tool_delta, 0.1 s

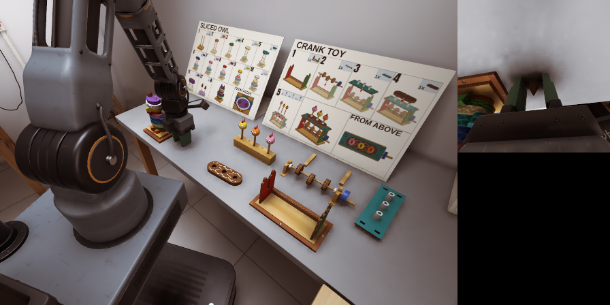R -168 464 591, 0 100 0, 73 0 -68, 31. Base. Camera 1227, -1 67 75, 100 2 0

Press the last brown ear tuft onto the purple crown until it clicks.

R500500500500500500469 B500500500
